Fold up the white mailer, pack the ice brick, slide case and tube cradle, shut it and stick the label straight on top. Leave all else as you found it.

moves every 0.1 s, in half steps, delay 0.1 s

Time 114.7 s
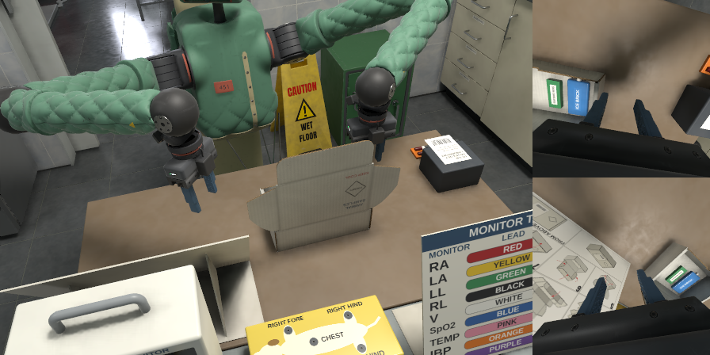C542 R454653409508600494545502589054e338620468 L555677463500600500598500521046e617603573

L608500576500502500500e552542588
L606500577e547548589
L608498576502504499500e552572588
L607498574
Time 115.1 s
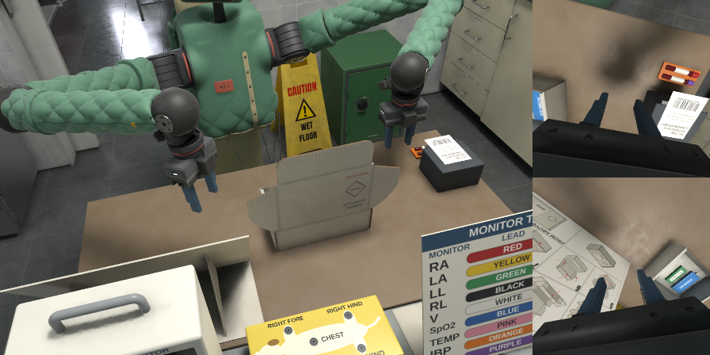C542 R454653409508600494545502589054e338620468 L578678479499600499598501519046e629611596

L607500574
L607498574500502500500
L580498558e515538557
L538496530
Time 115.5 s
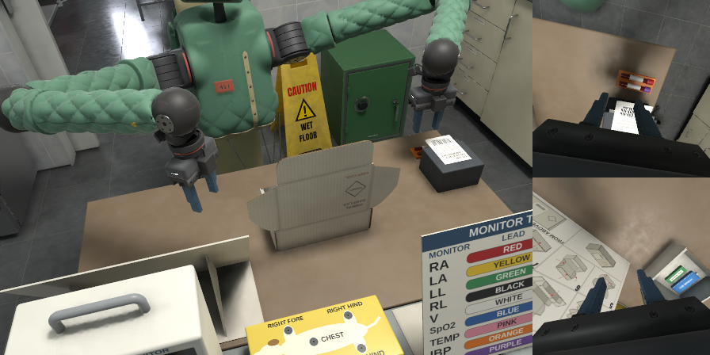C542 R454653409508600494545502589054e338620468 L600678495499600500599501517046e637626617

hold
L496496498
L497498499
hold
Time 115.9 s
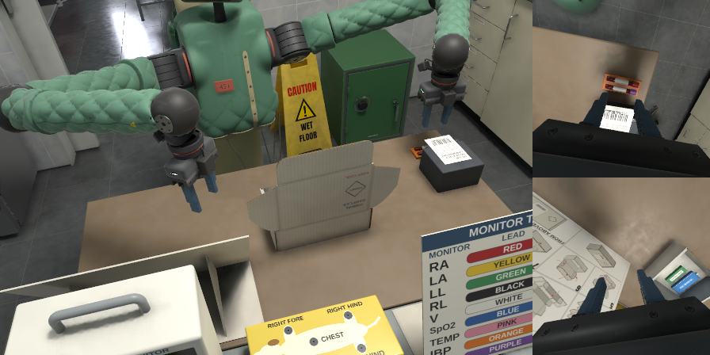C542 R454653409508600494545502589054e338620467 L605678498499600500599501517046e638628621

hold
L495494503
hold
hold
